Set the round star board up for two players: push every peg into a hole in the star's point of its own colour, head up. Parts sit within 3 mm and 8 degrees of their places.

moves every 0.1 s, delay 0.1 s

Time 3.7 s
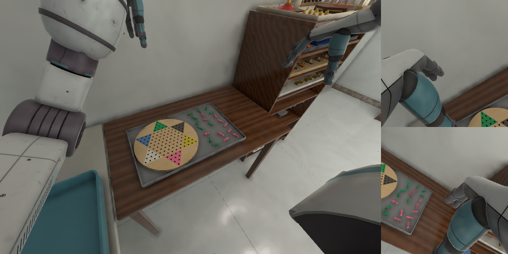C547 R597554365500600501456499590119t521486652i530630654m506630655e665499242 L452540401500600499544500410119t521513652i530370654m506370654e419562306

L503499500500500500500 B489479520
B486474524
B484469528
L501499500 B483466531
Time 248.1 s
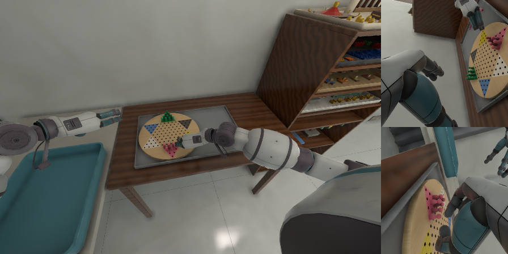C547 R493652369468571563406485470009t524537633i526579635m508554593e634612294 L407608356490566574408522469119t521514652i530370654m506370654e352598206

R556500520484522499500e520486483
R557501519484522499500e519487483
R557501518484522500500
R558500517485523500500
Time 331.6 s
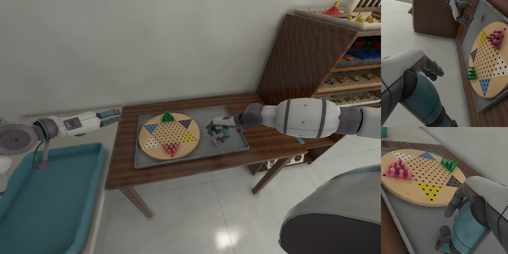C547 R534654375480597490431493573009t524538634i526579635m509554593e652562304 L407608356490566574408521469119t521514652i530370654m506370654e352598206

R501501496498522504500e505505490
R500500497498524505500
R499501496498526506500
R499501495499528506500
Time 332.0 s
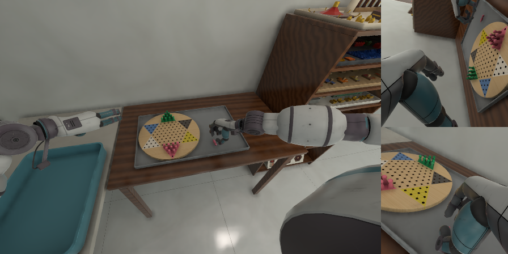C547 R533654374470595495459492591009t524538634i526579635m509554593e654564300 L407607356490566574407521469119t521514652i530370654m506370654e352598206

R499501494499535507500
R499502493499541509500
R500502493501542510500
R499501493502541509500e476580471
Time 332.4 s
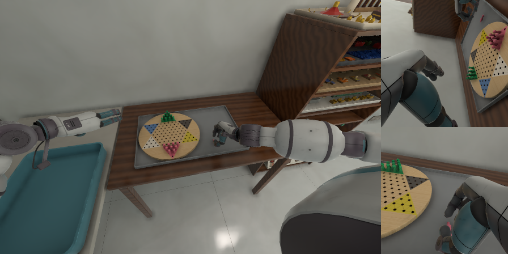C547 R533654372461592507501493600009t524538634i526579635m509554593e654579293 L407608356490566574408521469119t521514652i530370654m506370654e352598205

R498502493503540508500e464584472
R496504494503539508500e453585473
R496507494504538508500e444581475
R496510495505538507500e437575479
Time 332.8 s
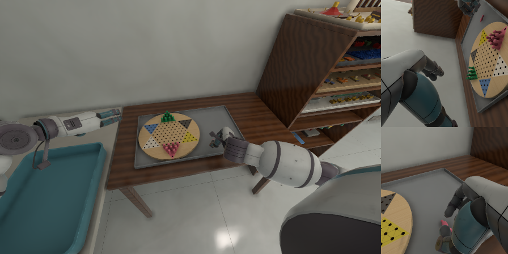C547 R532654371460584537563496577009t524538634i526579635m509554593e641612281 L406608356490566574407521469119t521514652i530370654m506370654e352598206

R496513496505537506500e434564483
R496517497504527504500
R496520498502515501500
R498515499
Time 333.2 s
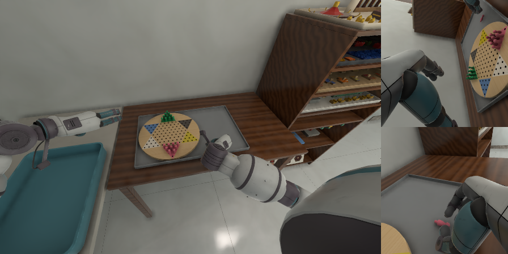C547 R532658370475577559592500538009t524538634i526579635m509554593e618637272 L407607356490566574408521469119t521514652i530370654m506370654e352598206

hold
R500501499500500500500
hold
hold
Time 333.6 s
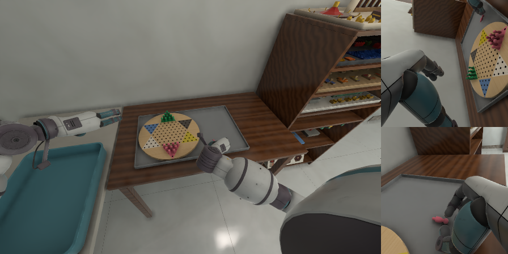C547 R532662370479576561594500533009t524538634i526579635m509554593e614640271 L407608356490566574408521469119t521514652i530370654m506370654e352598206

R509510510500502500500
R517519519499504500500e503497502
R514519515e503498502
R506514506e501500499
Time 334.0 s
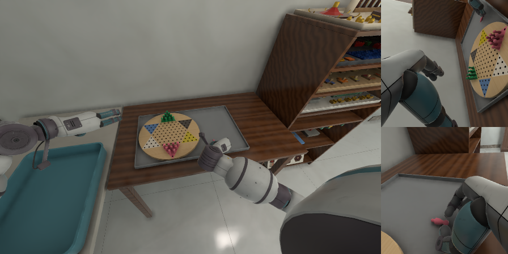C547 R536666374480577561595500531009t524538634i526579635m509554593e615640271 L407608356490566574408521469119t521514652i530370654m506370654e352598206

R501512499500500499500e500502497
R499506499
R499504500
hold
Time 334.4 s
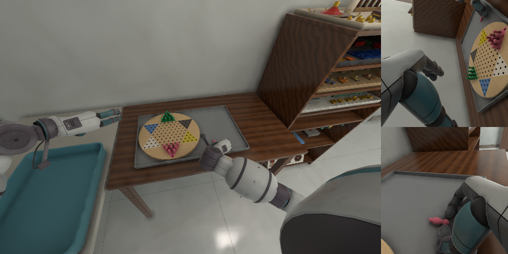C547 R537671375481577561595499530008t525538633i526579635m509554593e615639271 L407607356490566574408521469119t521514652i530370654m506370654e352598206

R500503500
Rt499498501
hold
Rt498498501
Rt498499501i500498500
R501503501t499503501i501495500
hold
Rt499504500i501495500
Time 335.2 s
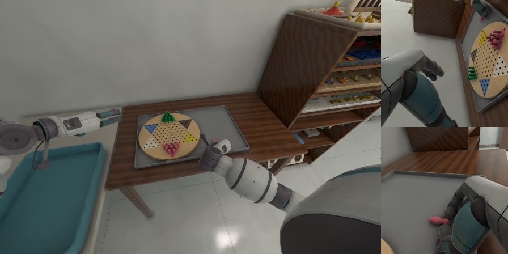C547 R537671375481577561595500530007t525539633i526578635m509554593e615640271 L407607356490566574408521469119t521514652i530370654m506370654e352598206

Ri500495500
Rt498503500i500495500
Rt499499500i499500500
Rt499502499i501497498m500500499
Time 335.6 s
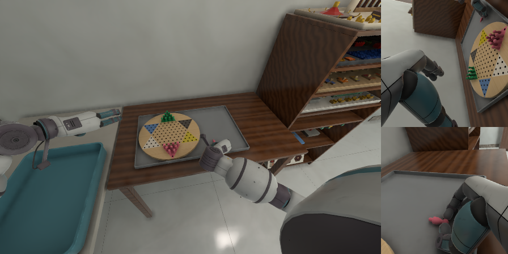C547 R537671375481577561595500530001t526541633i527572636m509554593e615640270 L407607356490566574408521469119t521514652i530370654m506370654e352598206

Rt499506497i501494496m500500496
Rt500509496i502491495
Ri501492496m500500496
Rt499510497i501492497m500500496
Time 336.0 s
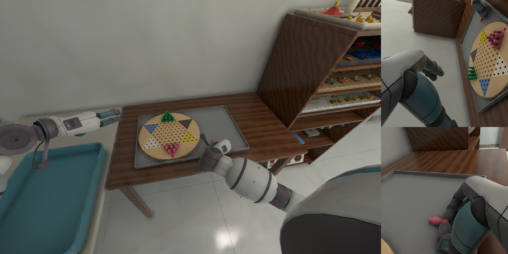C547 R537671375481577561595500530000t526542632i527570634m509554590e615640270 L407607356490566574408521469119t521514652i530370654m506370654e352598206

R501500501m500500496
R500491500m500500496
R499480500t500510496i502491495m500500496e502496506
R497461499499497498500t501506498i501493497m500500496e506491514
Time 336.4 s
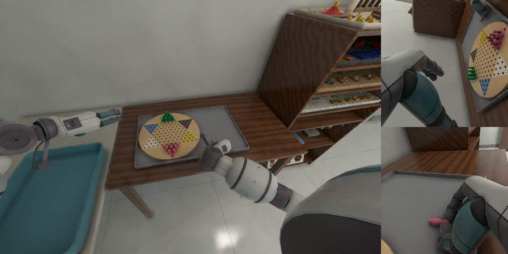C547 R537670375481577561595499530000t524543632i527570635m509554585e615640270 L407607356490566574408521469119t521514652i530370654m506370654e352598206

R495449498498491495500t501503499i501495498m500500496e510485522
R488453496495480489500t502504499e520475530
R480464494493469482500t501506497i501494497m500501498e526465536
R474477492493464478500t501507497i501493497e524462535
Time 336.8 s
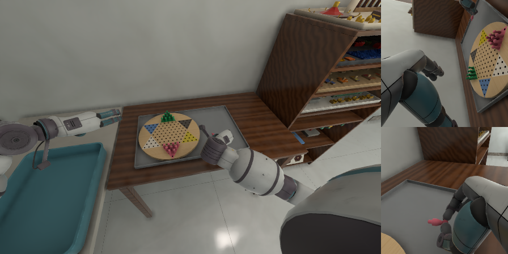C547 R535654374480579558592495539000t524543633i527570635m509554580e620633279 L407608356490566574408521469119t521514652i530370654m506370654e352598206

R470488490494462477500t501508496i501492496m500501499e519465532
R467495489495462477500t502509496e513469530
R466498489496462477500t502510495i502491495e508474528
R465498489499462478500e503477526
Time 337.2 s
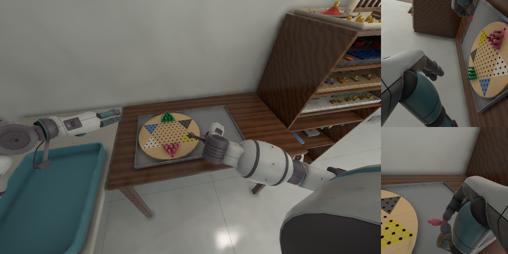C547 R524646370483590539555475580000t524543633i527570636m509556579e627619294 L406608356490566574408521469119t521514652i530370654m506370654e352598206

R465499488500463478500t502511495i502490495e500480525
R465499488502463477500e496482524
R464499488504463477500e494484523
R464500488506463477500
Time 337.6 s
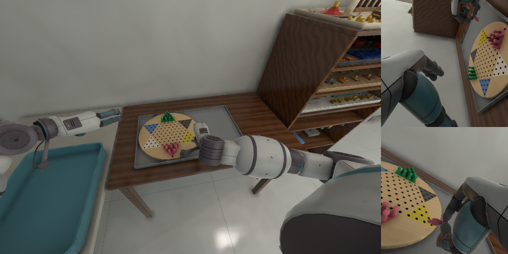C547 R508645364500594534488467593000t525543633i527570636m509556579e626611305 L407607356490566574407521469119t521514652i530370654m506370654e352598206

R464500488507463478500
R463500488509463479500
R463500487511463479500
R466501487513463480500e490486521
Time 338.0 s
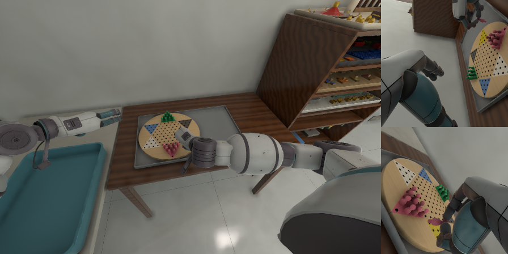C547 R493645360511587547432472568000t525543633i527570636m509556579e621608314 L407608356490566574408521468119t521514652i530370654m506370654e352598206

R468502488514463481500
R474503490515464482500
R479505492516466484500
R487508495512475489500
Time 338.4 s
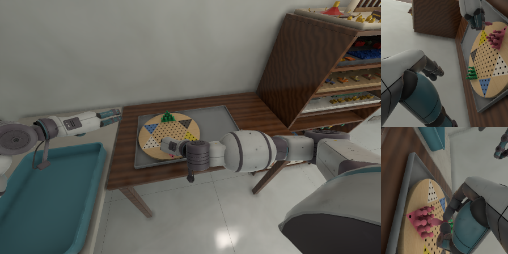C547 R479644355505572569402489518000t525543633i527570636m509556579e616602322 L407607356490566574408521469119t521514652i530370654m506370654e352598206

R494510498507485494500
R498508499503492497500
Rt502509496i502491496
Rt502506497i501494497
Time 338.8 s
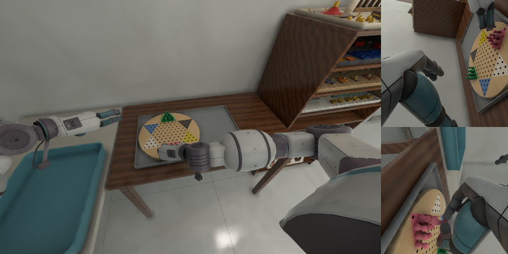C547 R475647354494562578400500492000t525543633i527570636m509556579e617599324 L407607356490566574408521469119t521514652i530370654m506370654e352598206

R500501500t501505498i500495498
hold
hold
hold
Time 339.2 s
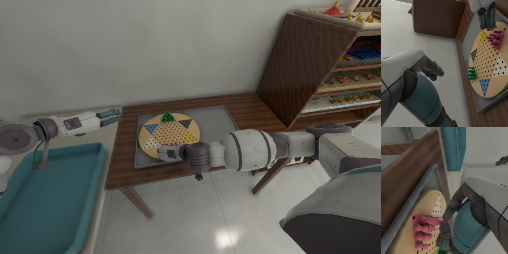C547 R475648354493562578400500491000t525543633i527570636m509556579e617599324 L407607356490566574408521469119t521514652i530370654m506370654e352598206

R499509500499500500500
R498517501e496504500
R498519501e496505499
R499515500499500500500e498505498
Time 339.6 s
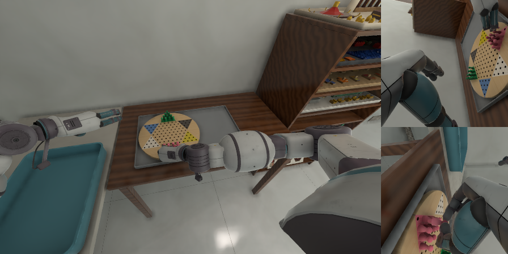C547 R475651355494563577400501491000t525543633i527570636m509556579e616600324 L407607356490566574408521469119t521514652i530370654m506370654e352598206

R500510499
R500505500
R500501500
hold
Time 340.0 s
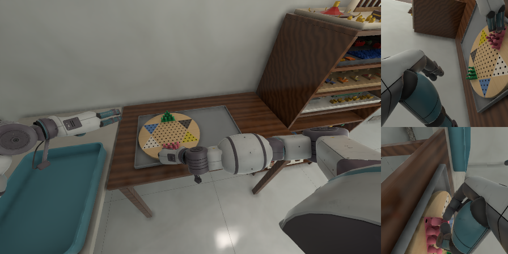C547 R474656355494564577400500491000t525543633i527570636m509556579e616601323 L407607356490566574408521469119t521514652i530370654m506370654e352598206

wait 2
R500501501
R501501501
R501502500
R500502500
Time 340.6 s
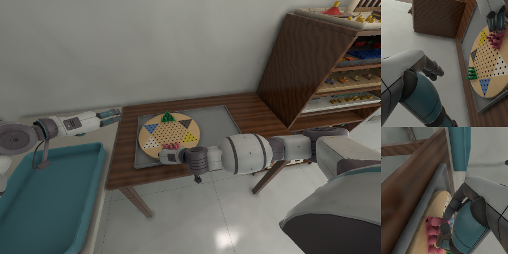C547 R475656355494564577400500491000t525543633i527570636m509556579e616601323 L407607356490566574408521469119t521514652i530370654m506370654e352598206

R500503500
R500503500
hold
hold
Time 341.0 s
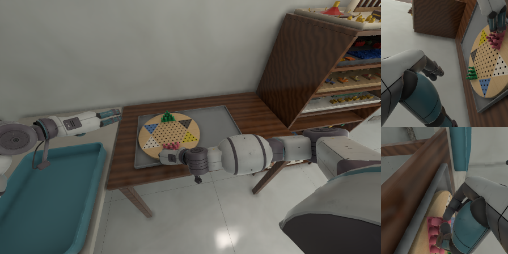C547 R475657355494564577400500491000t525543633i527570636m509556579e616602322 L407607356490566574408521469119t521514652i530370654m506370654e352598206

hold
R500501500
R500503500
R500505500
R500505500
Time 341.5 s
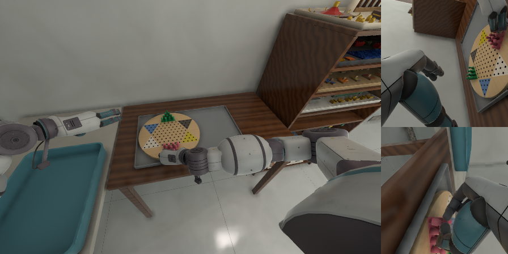C547 R475658355494564577400500491000t525543633i527570636m509556579e616602322 L407607356490566574408521469119t521514652i530370654m506370654e352598206

R500503500
hold
hold
Rt501504498i500497498
R500501500t500501499i500499499
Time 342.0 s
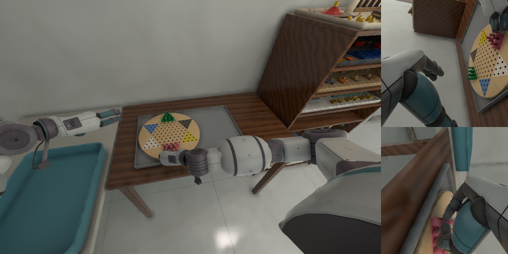C547 R475659355493564577400500491000t525543633i527569636m509556579e616603322 L407607356490566574408521469119t521514652i530370654m506370654e352598206

Rt500499500i500501500
hold
Rt500499500i500501500
Rt500499500i500501500
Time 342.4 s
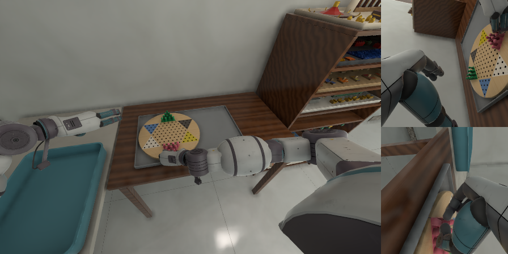C547 R475660355493564577400500491001t525542633i527571636m509556579e616603322 L407607356490566574408521469119t521514652i530370654m506370654e352598206

Rt500496500i499503500
Rt500493500i499508500m500499504
Rt500495500m500500507
Rt499498500m500500507
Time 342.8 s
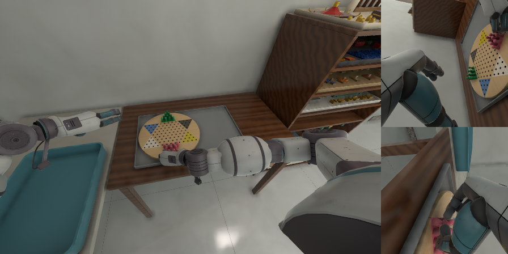C547 R475660355494564577400500491005t525539633i527573636m509556579e616603322 L407607356490566574408521469119t521514652i530370654m506370654e352598205

Rt500502500m500500508
Ri500500499m500500506
R500499499t500501500m500499506
R500498499
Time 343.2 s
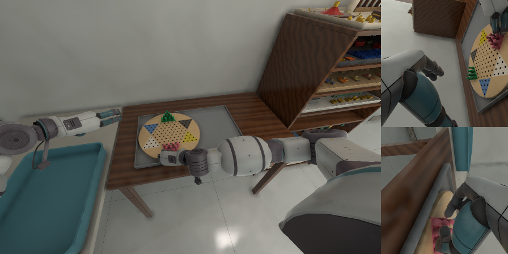C547 R475660355494564577400500491010t524537633i526579636m509555588e616603322 L407607356490566574408521469119t521514652i530370654m506370654e352598206

R500498500
R500497498
R501494495
R501488492
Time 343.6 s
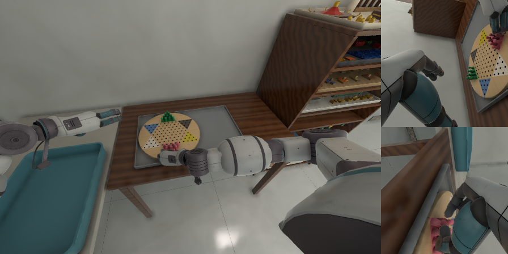C547 R475659354494564577400500491009t524537633i526579635m509554593e616603322 L407607356490566574408521469119t521514652i530370654m506370654e352598206

R501482490
R501477490
R501476491
R501481494
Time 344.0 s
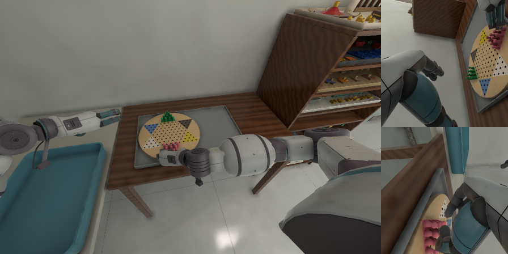C547 R475652350493564577400500491009t524537633i526579635m509554593e617601322 L407607356490566574408521469119t521514652i530370654m506370654e352598206

R500488497
hold
R500498499
R500500499
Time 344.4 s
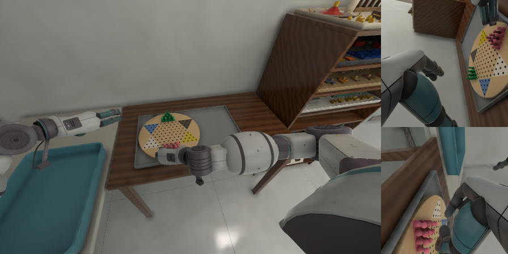C547 R475646348493564577400500491009t524537633i526579635m509554593e617599323 L407607356490566574408521469119t521514652i530370654m506370654e352598206

hold
Rt500498500i500502500
R500498500t499494500i499506500
R500495500t500491502i499509500
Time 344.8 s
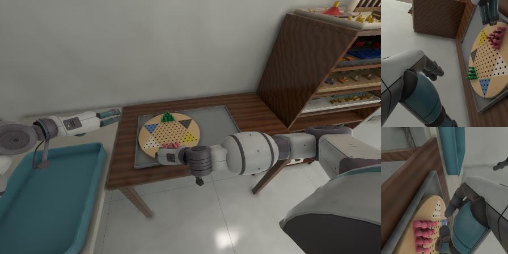C547 R475646348493564577400500491009t524537633i526579635m509554593e617600323 L407607356490566574408521469119t521514652i530370654m506370654e352598206

R500490500t500489501i499511500e500493505
R501487500t499489504i498511504
R501485500t497489509i497511510
R501484500t497493509i498505509
